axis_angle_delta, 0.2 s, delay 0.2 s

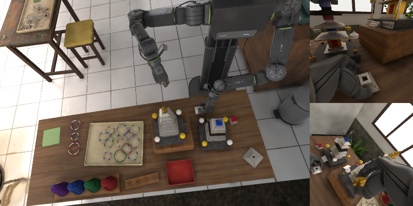R 372 -373 1173, 0 0 -100, 89 45 0, 18, tips 13 24 104, 19 54 105, 6 55 105, -9 36 47, -18 35 43. L 383 -174 820, 3 -64 -77, -100 -5 0, 27, tips 13 -12 104, 13 -67 106, 6 -38 58, -8 -34 52, -18 -33 47. Base. Camera 896 -281 2073, -41 -14 -90, -3 99 -14

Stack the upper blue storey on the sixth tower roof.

right position: 0.0 0.0 0.0; gripper: 0.3; thumb: 0.0 1.1 -0.3; index: -0.1 -0.5 -0.1; middle: 0.0 -0.6 -0.2; ring: 0.0 0.0 0.0; little: 0.1 0.0 0.0
left position: 0.3 1.8 3.1; gripper: 2.8; thumb: 0.0 0.0 0.0; index: 0.0 0.0 0.0; middle: -0.1 0.2 0.4; ring: 0.0 0.0 0.3; little: 0.1 0.1 0.2
base: 0.0 0.0 0.0
